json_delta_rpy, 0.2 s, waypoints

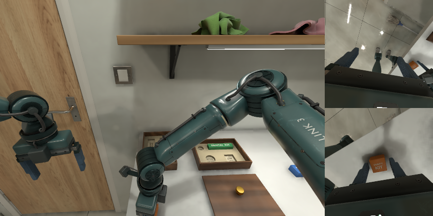R 360 -45 24, 2 2 -100, 91 -42 1, 58. L 457 202 162, -1 0 -100, 0 -100 0, 110. Base. Camera 118 -22 509, 86 -21 -46, -24 -97 0

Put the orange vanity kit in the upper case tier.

{"right": {"position": {"x": 0.2, "y": 0.2, "z": -0.3}, "grip": 0.34}, "left": {"position": {"x": -0.3, "y": -0.3, "z": -0.5}, "rotation": {"roll": 0.0, "pitch": -0.5, "yaw": 0.0}}, "base": {"forward": -0.4, "left": -0.3, "turn_left": 0.0}}
